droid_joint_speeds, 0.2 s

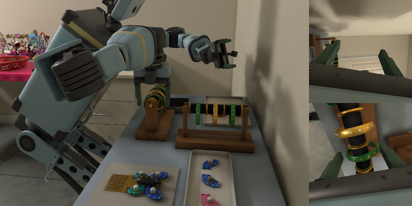R joints 149 66 -89 137 -68 94 163, 362 -252 108, 0 5 -100, 100 0 0, 83. L joints 134 41 -102 102 -111 -21 103, 616 13 225, 36 -91 18, -24 9 97, 86. Torso joints 232. Base. Camera 530 -1178 431, -16 93 -33, 99 17 -2

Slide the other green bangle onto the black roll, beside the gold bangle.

[0.02, -0.01, 0.02, -0.02, 0.04, 0.02, 0.00, 0.25, 0.00, 0.00, 0.00, 0.00, 0.00, 0.00, 0.00, 0.21, 0.000, 0.000, 0.000, 0.00]
